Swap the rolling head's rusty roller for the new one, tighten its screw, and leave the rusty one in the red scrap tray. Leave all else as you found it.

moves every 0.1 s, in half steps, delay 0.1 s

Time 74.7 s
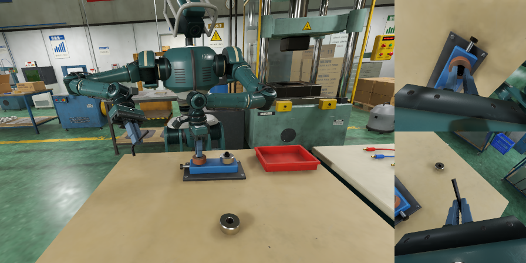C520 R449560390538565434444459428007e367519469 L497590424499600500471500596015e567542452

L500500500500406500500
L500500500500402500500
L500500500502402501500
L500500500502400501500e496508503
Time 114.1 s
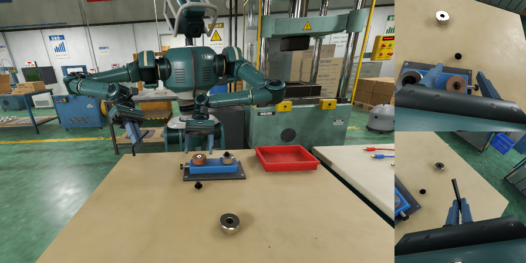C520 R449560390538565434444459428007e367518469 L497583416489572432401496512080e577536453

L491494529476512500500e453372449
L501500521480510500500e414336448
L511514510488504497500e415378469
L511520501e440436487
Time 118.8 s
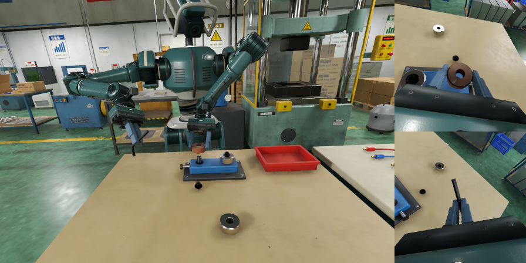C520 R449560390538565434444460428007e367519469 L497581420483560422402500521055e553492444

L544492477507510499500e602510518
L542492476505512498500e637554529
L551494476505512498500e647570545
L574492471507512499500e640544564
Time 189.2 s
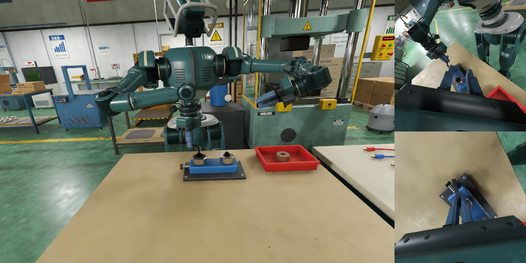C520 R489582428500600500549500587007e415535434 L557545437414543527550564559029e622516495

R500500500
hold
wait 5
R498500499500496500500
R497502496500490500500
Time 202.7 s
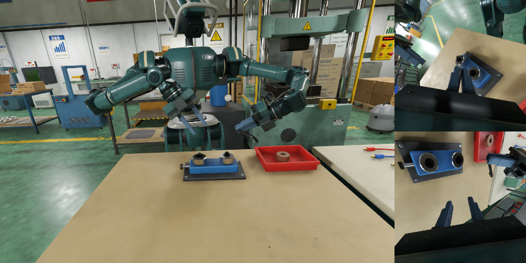C520 R496556402556581483583445511036e400534440 L535566422416551519554573542008e613525479

R405498472485536495500 L514516480520472481500
R405498472483536494500 L514516480519472483500
R405498472484534492500 L514514480518472482500
R404498474486534493500 L515514483518470482500e504476500
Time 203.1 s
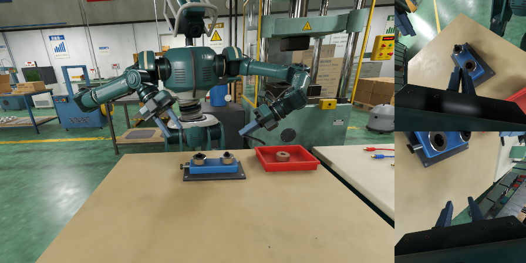C520 R476555397552575460581442496036e383534452 L538569418421560510552558563008e614523479

R402498473485534495500 L515514483519470483500
R406498475485534495500 L516514481518470484500
R429498482486526496500 L515514478518468486500
R457500488493516497500 L514514480516468485500
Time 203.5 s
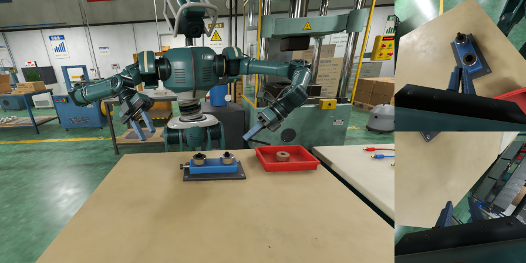C520 R455555391542567439576437483036e371530467 L541572414427569502542541581008e614519478

R478500494496508498500 L516514481515466487500
L516516481515466487500
R500500500 L516514481515466487500
L514514480514466489500
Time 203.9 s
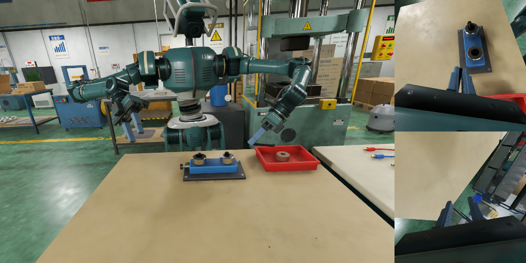C520 R449555390539564434573435480036e368528471 L544575410435576494523528593008e614516478

L514512480511464490500
L516512481511464490500
L516514481511464490500
L516514481511464492500
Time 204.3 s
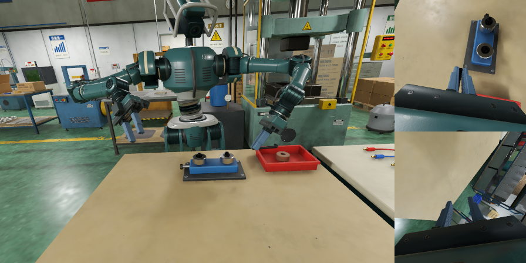C520 R449555390539564434573435480036e368528471 L547578406444581485500518598008e614514477

L516514481511464492500e496482494
L516512481510462494500e495478491
L516512481508462493500
L516512481507462494500
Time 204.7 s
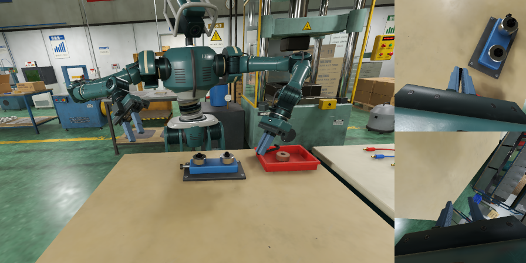C520 R449555390539564434573435480036e368528471 L551581401453586478474511596008e613510475

L516512481507462494500
L518514482506462496500
L518512482504460497500
L516512481504460497500
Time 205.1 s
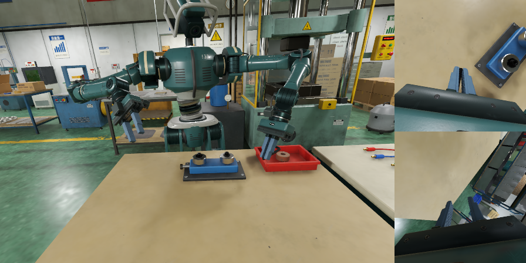C520 R449555390539564434573435480036e368528471 L554584397464588471449507585008e611508473

L516512481504462497500
L516510481502462496500
L518512482501460498500
L518512482500460500500
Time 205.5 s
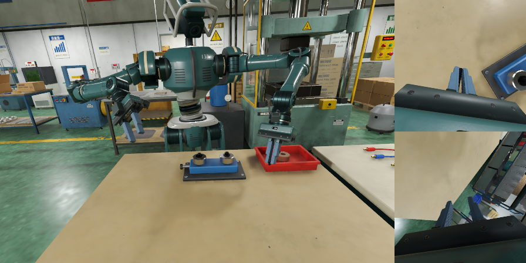C520 R449555390539564434573435480036e368528471 L558586393475590463427507567008e609506471

L518512482497460501500
L516512481497460501500
L516512481497460501500e485496484
L518510482496460500500e487502485
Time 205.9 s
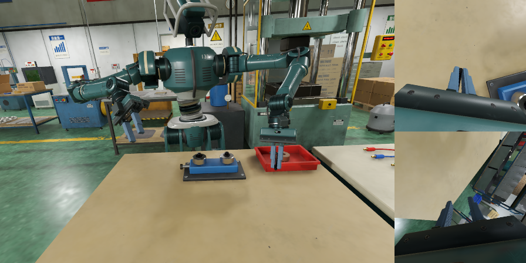C520 R449555390539564434573435480036e368528471 L561589389486589457410507543008e607506468

L516508481495462502500e490508489
L517512484494462504500e490512489
L517512484491462505500
L516510481491462505500
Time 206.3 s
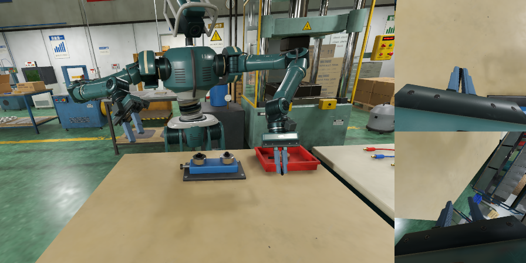C520 R449555390539564434573435480036e368528471 L565591385498587451401507516008e605507466

L516512481492462503500
L517514484490462502500
L515516483489462504500
L517522484491462505500
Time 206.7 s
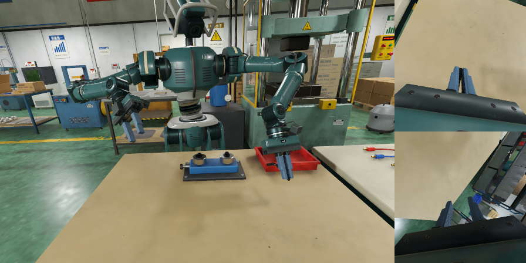C520 R449555390539564434573435480036e368528471 L568594381511584446401504487008e602512463

L513536486492468503500
L509548491495478502500e478532485
L504544495497488501500e483524490
L503528499e491516496
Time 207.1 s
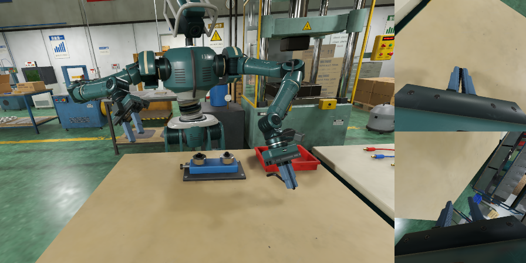C520 R449555390539564434573435480036e368528471 L571601379521581445406501465008e598519460

L500514500e495508497
L500504500
hold
hold
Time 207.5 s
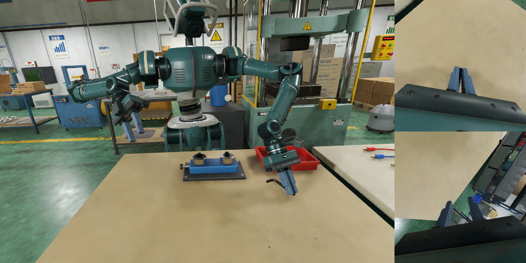C520 R449555390539564434573435480036e368528471 L571605378522581445407500463008e597521460

L500500500
L500504500
L500508500
L500508500
L500508500
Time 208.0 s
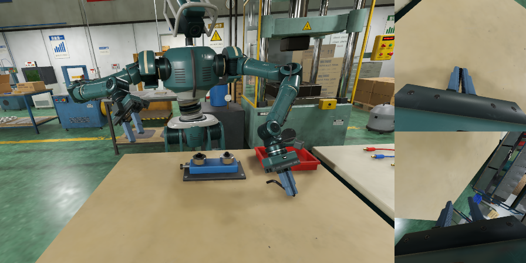C520 R449555390539564434573435480036e368528471 L571606378522581445407500463008e597521460

L500508500
L500508500
L500506500
L499506502
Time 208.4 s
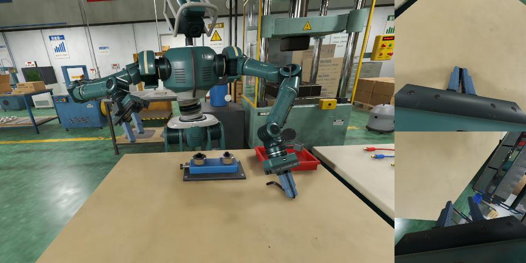C520 R449555390539564434573435480036e368528471 L571608378522581445407500463008e596522459

L500500500
hold
hold
hold
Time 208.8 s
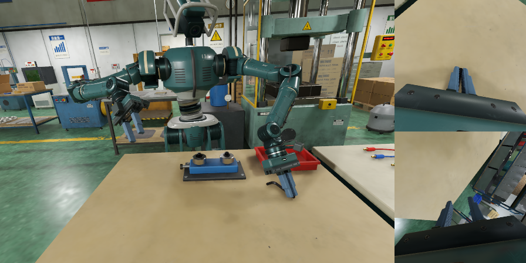C520 R449555390539564434573435480036e368528471 L571608378522581445407500463008e596522460

hold
hold
L500500500500500500522
hold
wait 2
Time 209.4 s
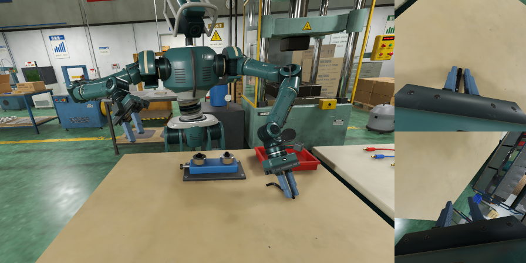C520 R449555390539564434573435480036e368528471 L571608378522581445407500463022e596522460

hold
hold
L500488500
L499470502
L499446502
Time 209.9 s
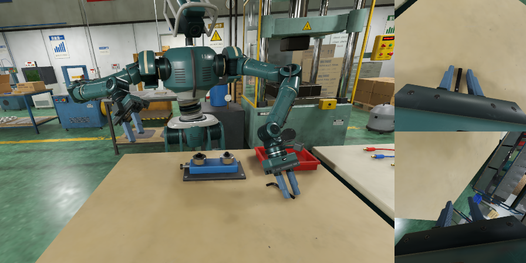C520 R449555390539564434573435480036e368528471 L571607378522581446407500463030e596522460

L499430502
L499412502
L500404504e522444515
L500398504e517442515
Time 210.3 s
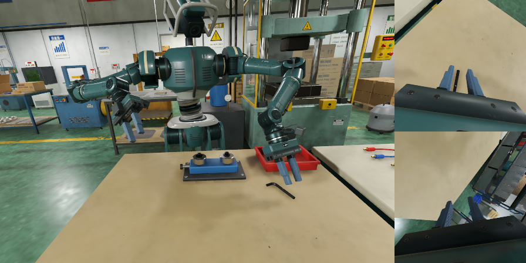C520 R449555390539564434573435480036e368528471 L571593379522581445407500463030e601515462

L500404504e516450517
L498428504e508462511
L499456502e506480507
L500480500e503492504
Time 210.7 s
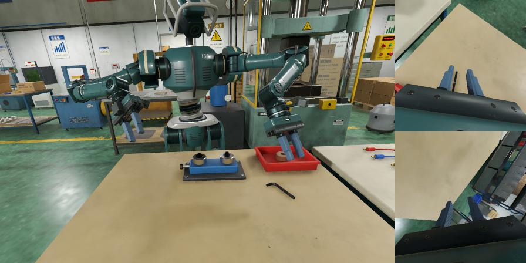C520 R449555390539564434573435480036e368528471 L571573380522581445407500463030e604504465

hold
L500500500
hold
hold
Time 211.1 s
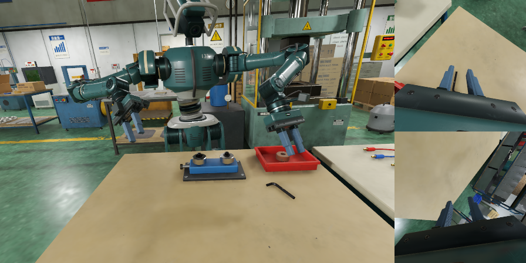C520 R449555390539564434573435480036e368527471 L571570380522581446407500463030e604503465

hold
hold
hold
hold
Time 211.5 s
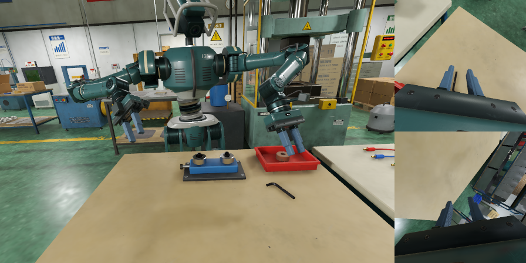C520 R449555390539564434573435480036e368527471 L571570380522581445407500463030e604503465

hold
hold
hold
hold
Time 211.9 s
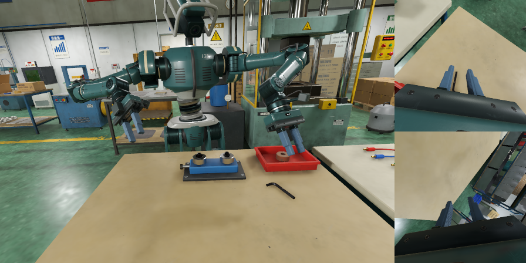C520 R449555390539564434573435480036e368527471 L571570380522581445407500463030e604503465

done
